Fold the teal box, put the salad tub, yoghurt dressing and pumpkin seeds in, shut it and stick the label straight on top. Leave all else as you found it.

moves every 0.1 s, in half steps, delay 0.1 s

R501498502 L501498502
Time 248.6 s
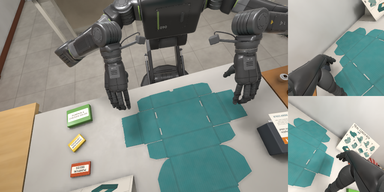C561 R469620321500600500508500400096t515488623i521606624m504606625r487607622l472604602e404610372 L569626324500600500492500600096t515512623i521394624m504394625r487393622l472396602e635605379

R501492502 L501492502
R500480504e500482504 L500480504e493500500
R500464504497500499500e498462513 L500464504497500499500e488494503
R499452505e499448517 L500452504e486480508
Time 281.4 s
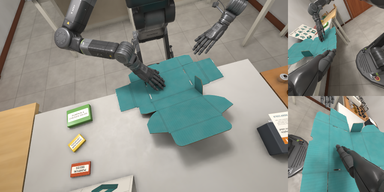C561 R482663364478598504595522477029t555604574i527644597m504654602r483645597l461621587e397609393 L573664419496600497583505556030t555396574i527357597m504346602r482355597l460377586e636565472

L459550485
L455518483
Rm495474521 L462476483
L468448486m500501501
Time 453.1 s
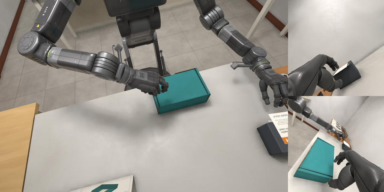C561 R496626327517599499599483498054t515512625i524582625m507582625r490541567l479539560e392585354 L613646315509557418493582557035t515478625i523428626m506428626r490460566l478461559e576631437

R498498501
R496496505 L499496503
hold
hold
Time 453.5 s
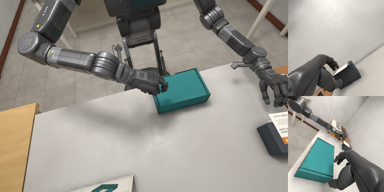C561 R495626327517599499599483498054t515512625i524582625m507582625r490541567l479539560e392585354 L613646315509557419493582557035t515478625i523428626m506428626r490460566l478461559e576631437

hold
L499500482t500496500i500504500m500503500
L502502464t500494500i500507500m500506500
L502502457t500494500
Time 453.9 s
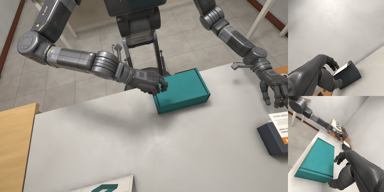C561 R495626327517599499599483498054t515512625i524582625m507582625r490541567l479539560e391585354 L613646313509557418493582557032t515476625i523430626m506429626r490460566l478461559e576631436

L502500461t500494500i500507500m500506500
L503498466t500495500i500507500m500506500
L502496468t500495500i500507500m500506500
L500498481t500495500i500507500m500506500
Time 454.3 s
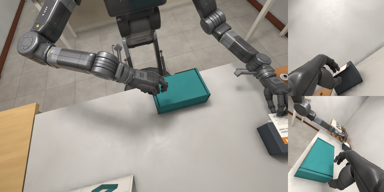C561 R495626327517599499599483498054t515512625i524582625m507582625r490541567l479539560e391585354 L614647305508557418493582557017t515469625i524439626m506437626r490460566l478461559e574629426

Lt500495500i500507500m500506500
L499496503t500495499i500507499m500506499
Lt500495500i500502499m500506500
Lt500495500m500506500
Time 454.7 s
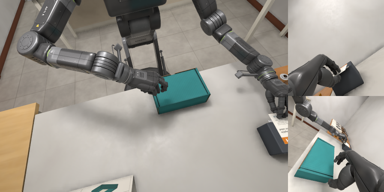C561 R495626327517599499599483498054t515512625i524582625m507582625r490541567l479539560e391585354 L614646303509557418493582557005t515464624i524445626m506444626r490460566l478461559e574629423

Lm500501500
Lt500495498i499505499m500503498
Lt500492497i499506499m499505497r500499498l501499498
Lr500500497
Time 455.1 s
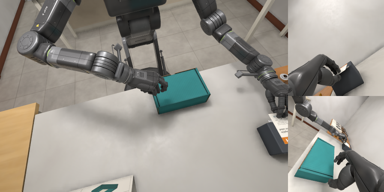C561 R495626327517599499599483498054t515512625i524582625m507582625r490541567l479539560e391585354 L614646303509557418493582557004t515463625i524445626m507444626r490460566l478461559e574629423

Ll501500497
Lr500500497l500500498
Lt501492497i499505498l500500498
R499498503t500503500i500497500m500497500 L499498503t501491497i499506498r500499498l500499498
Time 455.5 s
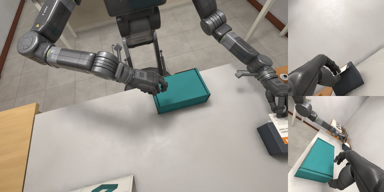C561 R495626327517599499599483498054t515512625i524582625m507582625r490541567l479539560e391585354 L614646303509557418493582557002t515463625i524447626m506445626r490460562l479460556e574629423

R504498507500502500500t500504500i500498500m500498500 L499486510t501490496m500506497r500499498l500499498
R508498509t501514498i499493500m500494499r500500498l500500498 L496472521t501490497i498507497r500499498l500499498
R507496508499502498500t500501500i500499500m500499500r500499500l501500500 L496460533t501490496i497510496m500506497r500499498l500499498
Rt500511498i500493499m500494499r500500498l500500499 L495452538t501490496m500506497r500499498l500499498e543490560
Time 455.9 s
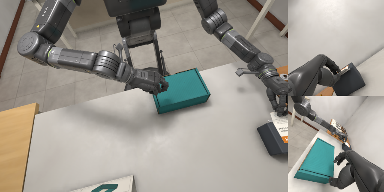C561 R496626328517599499599483497042t516520624i523577625m507578625r490541566l478539559e392585354 L614643305509557419493582557000t515459623i524448625m506447625r490459560l479459554e575629425

Rt499495501i500501500m500500501r500500501l500500501 L495448538r499499498l500499498e548480557
L494446536r499499498
Rr500500501 L494438541m499505498l500500499
R498500501 L492436545
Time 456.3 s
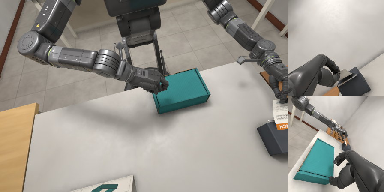C561 R497625328518598499598482497044t515518625i523577625m507577625r490540566l478539559e392585354 L613633313509557419493582557000t515459623i523449625m507447625r490458557l478458552e585625438

L485434549499500498500
L472438547
L445452540500498500500t501490497r500499499
L416470532e532454537
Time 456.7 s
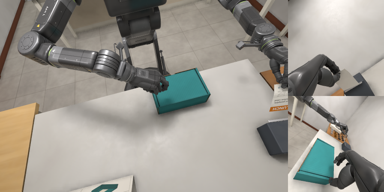C561 R497626328518598499598482497046t515516625i523578625m507577625r490540566l478539559e392585354 L610620322510557418494582557000t515459623i523449625m506448625r490458557l478458551e597614451

L399484526500496500500e515474521
L391490524e506490510
L389492525500496500500
L391492524500496500500
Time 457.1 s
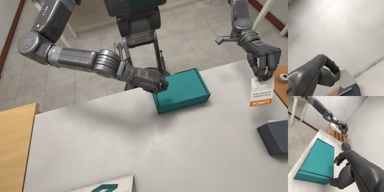C561 R497626328518598499598482497046t515516625i523578625m507577625r490540566l478539559e392585354 L589617328511557419492582557000t515459623i523449625m506448625r490457556l478458551e601607457

L392490523e481528488
L391490524500498500500
L390490522500496500500
L390490522
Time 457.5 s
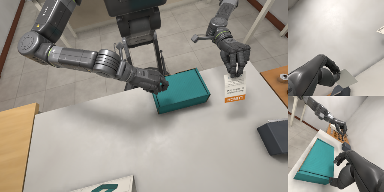C561 R497626328518598499598482497046t515516625i523578625m507577625r490540566l478539559e392585354 L567616333513557419490582557000t515459623i523449625m506448625r490457556l478458551e598612455

L388492523500496500500
L391492524e430568472
L389492525500496500500e418568472
L391492524e411562472
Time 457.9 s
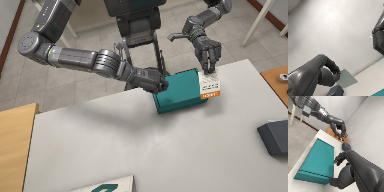C561 R497626328518598499598482497046t515516625i523578625m507577625r490540566l478539559e392585354 L544614337516557420489582556000t515459623i523449625m506448625r490457556l478458551e587624448

L391490524500496500500
L398492521
L436494513
L475498505
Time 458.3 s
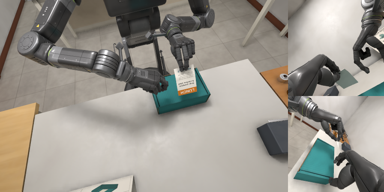C561 R496626328518598499598482497046t515516625i523578625m507577625r490540566l478539559e392585354 L522613342518557420487582556000t515459623i523449625m506448625r490457556l478458551e568636443

L499500503500500500500t500490497i499508497m500504499
hold
hold
L500498500
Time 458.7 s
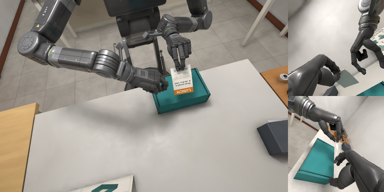C561 R497625328518598499598482497046t515516625i523578625m507577625r490540566l478539559e392585354 L522613342518558420487582556000t515460624i524450625m506447626r490457556l478458551e565638442

hold
L502500499
hold
hold
hold
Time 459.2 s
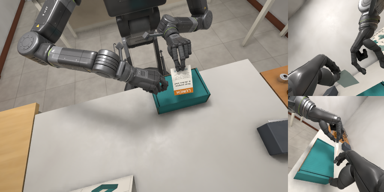C561 R496626328518598499598482497046t515516625i523578625m507577625r490540566l478539559e392585354 L522613342518558420487582556000t515460624i524451625m506447626r490457556l478458551e565638442

L498508501499486505500t501490496m500505497
L494516501498472513500
L488522500500466516500
L490520499500466516500
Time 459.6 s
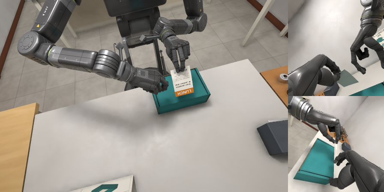C561 R497626328518598499598482497046t515516625i523578625m507577625r490540566l478539559e392585354 L521615342524558422476581553000t515460624i524451625m507447625r490457556l478458551e558640442

L493522500499468514500
L494522501499470514500
L497526502499480510500
L498530504499490505500
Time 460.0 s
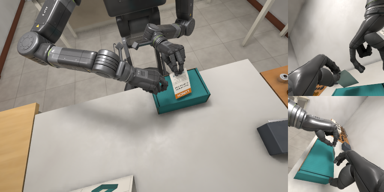C561 R496626328518598499598482497046t515516625i523578625m507577625r490540566l478539559e392585354 L520620342535561429456578546000t515460624i524451625m507447625r490457556l478458551e542643441

L498532513501496502500
R508500502501500502500 L496530524
R539512507501500506500 L496530528
R573526510501500513500e576496471 L496532528
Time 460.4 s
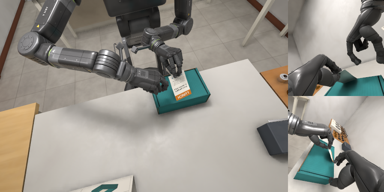C561 R497626328517599499598483497046t515516625i523578625m507577625r490540566l478539559e392585354 L519627345536562430454577544000t515460624i524451625m507447625r490457556l478458551e540644445

R594534513499500517500e600494468 L498534524
R595534511499500517500e606496474 L499538522
R586534511500500516500 L497540518
R571532509500500512500 L496538516
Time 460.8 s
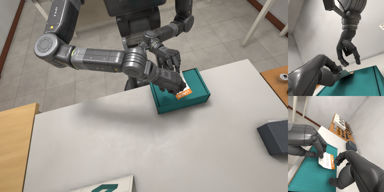C561 R515633331505600500600495497046t515516625i523578625m507577625r490540566l478539559e411584348 L518635350536562430454577545000t515460624i524451625m507447625r490457556l478458551e542643451

R546532507500500507500 L498522508
R525532506
R508532502498502501500 L498500501
R503528501
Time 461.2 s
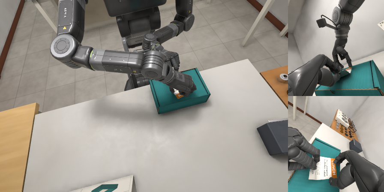C561 R524640332500600500600500497046t515516625i523578625m507577626r490540566l478539559e424587348 L518639351536562430454577544000t515460624i524451625m507447625r490457556l478458551e543643453

R500518500500500500500
hold
hold
Ri501500500m500503500
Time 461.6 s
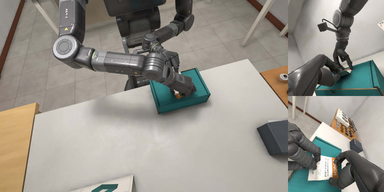C561 R524642332501600500600499496045t515516625i523577625m507576625r490540566l478539559e425588348 L518639352536562430454577544000t515460624i524451625m507447625r490457556l478458551e543643453

R493506500t500501499m500503501 Lt502487495i497508496m499506497
R478488499501506502500 Lt504477490i496513494m499511494
R457472498501514502500m499503501 Lt504473487i495515492m499513493
R431472494500522500500m499500500 Lt504472487
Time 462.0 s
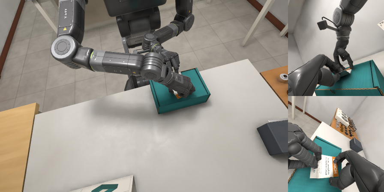C561 R522641332500600500600500494046t515517624i524578625m507579626r490540566l478539559e423588348 L518639351536562430454577545000t515460624i525452624m507447625r490457556l478458551e543643453

R415488495500528500500e415486506 L498498501i493514493m497513493
R425504496500524500500m500498499
R449512496500518500500t500499501m501499500 Li494515492
R476524498
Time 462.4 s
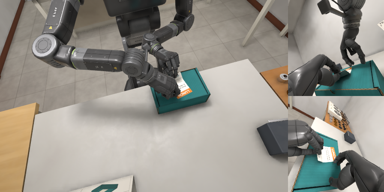C561 R507639330500600500597500477046t515517624i524577625m506578625r490540566l478539559e408585349 L518639351536562430454577545000t515459624i523451625m509448625r490457556l478458551e543643453

R493526500 L502496499
R500518500 L506486494
Rt500501500 L510474489
L513470483t505472487
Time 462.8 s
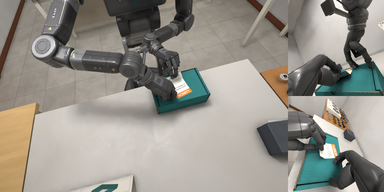C561 R505642330500600500597500474047t515515625i524577625m507578625r490540566l478539559e405587350 L518637351536562430454577545000t515459624i525452624m509448625r490457556l478458551e543643453

L514470477
L516474472
Rm499499500 L516478472
L512488481
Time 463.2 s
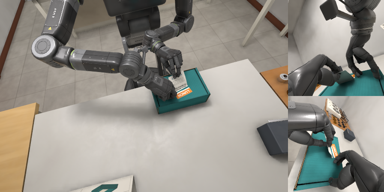C561 R505642330500600500597500474047t515516625i524577625m507578625r490540566l478539559e405587350 L520631347536562430454577545000t515459624i525452624m509448625r490457556l478458551e542643449

R500510500500500500500 L507494491
Rt500502499m500499500
Lt506473486m496514492
hold
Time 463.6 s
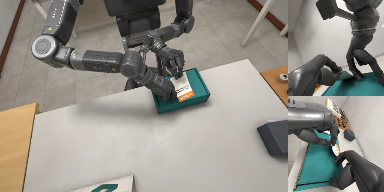C561 R505642330500600499597500474047t515515624i524577625m506577625r490540566l478539559e405587350 L521630345536562430454577545000t515459624i525452624m509448625r490457556l478458551e543643447

Rt501503500 L500496500
L500494500
L500492500
Rt501504501m500500501 L500492500t507472487i493515492m499513493
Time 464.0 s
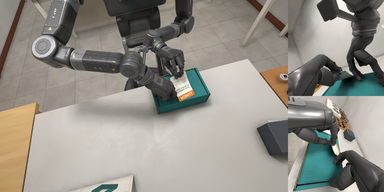C561 R505642330500600499597500474047t515515624i524577625m506577625r490540566l478539559e405587350 L521630345536562430454577545000t515459623i525452624m506448625r490457556l478458551e542643447

hold
hold
hold
Rt501504500 Li494517491m502512493
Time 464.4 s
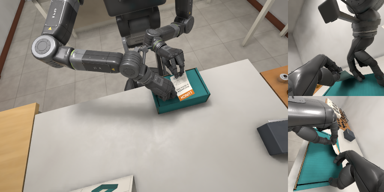C561 R505642330500600499597500474046t515516625i524577625m506577625r490540566l478539559e405587350 L521629345536562430454577545000t515459624i525452624m503448625r490457556l478458551e542643447

hold
L502500499
hold
hold
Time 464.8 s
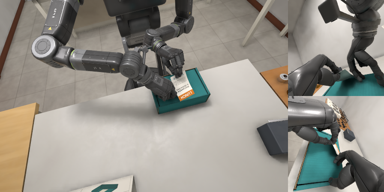C561 R505642330500600499597500474046t515516625i524577625m506577625r490540566l478539559e405587350 L521629345536562430454577545000t515459624i522451625m509449625r490457556l478458551e542643447

Rt500504499 L504492495e505500490
Rm501499500 L505482492
L504476491500502500500
Rt500499500 L503474493499504498500
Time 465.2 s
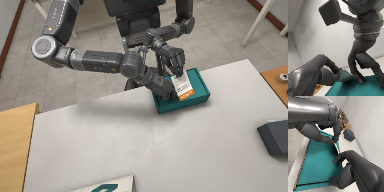C561 R505642330501600499597499474043t515519624i524577625m506576625r490540566l478539559e405587350 L522627344536562430454577545000t515459624i522451625m509449625r490457556l478458551e543643446

Rt500497500i499500500m500501501 L502474496498512497500
L502474496499518494500
L501474497498526492500
Rm500501501 L500476500497528490500i496518491m496513493
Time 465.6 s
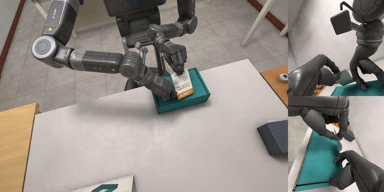C561 R505643330501600499597499474045t515517624i524577625m507576625r490540566l478539559e405588350 L522622343531560426461579548000t515459624i522451625m509449625r490457556l478458551e546643444

L500484500498520492500
Rm500502502 L500494500
hold
Ri500500501
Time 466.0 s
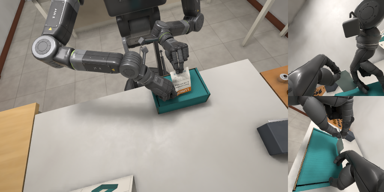C561 R505642330501600499597499474045t515517624i523577625m506576625r490540566l478539559e405588351 L521619343525558422471581551000t516459624i523451625m509449625r490457556l478458551e555641445

hold
Rm500503501
R488502500i500500499
R474492499502496503500
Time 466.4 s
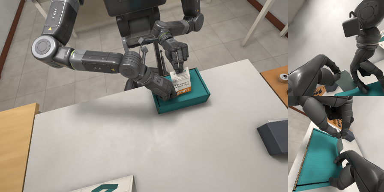C561 R505642330501600499597498474045t515517624i523577626m506577625r490540566l478539559e405588351 L521619343525558422470581551000t516459624i523451625m509449625r490457556l478458551e555641445

R461480498501492502500
R458468497500488496500m500499500
R460458496498484489500m500498499
R467448496498476485500
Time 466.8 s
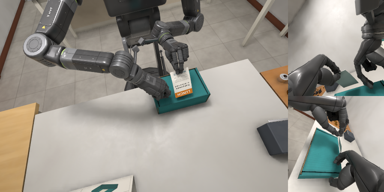C561 R497638330503600499598497480046t515517624i523577625m506579626r490540566l478539559e398585352 L521619343525558422470581551000t516459624i523451625m509449625r490457556l478458551e555641445

R477452497498478485500
hold
Lt507472487i495516492m496514492
R503500501
